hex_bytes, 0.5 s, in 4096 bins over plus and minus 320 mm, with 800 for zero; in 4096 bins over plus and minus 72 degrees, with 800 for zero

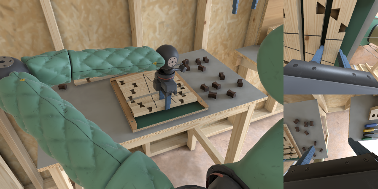R 464 362 1104, 0 100 0, 90 0 44, 110. L 56 600 725, -4 100 -1, 34 0 -94, 44. Camera 641, -4 61 79, 100 6 0

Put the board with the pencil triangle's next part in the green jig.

8037F37FD8008007FF0008177C983A8068337FEAFB
